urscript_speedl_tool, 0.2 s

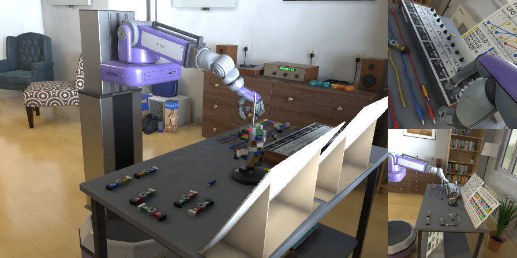R 229 365 1296, 3 100 8, 100 -2 -7, 29, tips 15 26 122, 23 69 123, 6 69 123, -8 31 79, -18 32 70. Base. Camera 525, 1 31 95, 100 -3 0

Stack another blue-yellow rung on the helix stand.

speedl(in_tool([0.217, 0.144, 0.106, 0.04, 0.02, -0.18]), a=5)
rq_move(176)
set_thumb([0.000, 0.000, 0.000])
set_index([0.000, 0.000, 0.000])
set_middle([0.000, 0.000, 0.000])
set_ring([0.000, 0.000, 0.000])
set_little([0.000, 0.000, 0.000])
set_base([0.000, 0.000, 0.00])
